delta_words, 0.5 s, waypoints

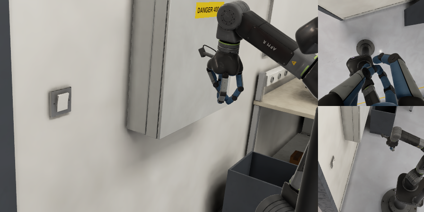R 207 343 1154, -1 99 14, 100 2 -6, 0, tips 0 20 137, 15 2 141, -1 26 146, -14 1 141. Camera 1607, 2 31 95, 100 -8 0

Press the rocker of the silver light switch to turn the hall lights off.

R right 0 open 8t500480509i509498467m501497462r491499468
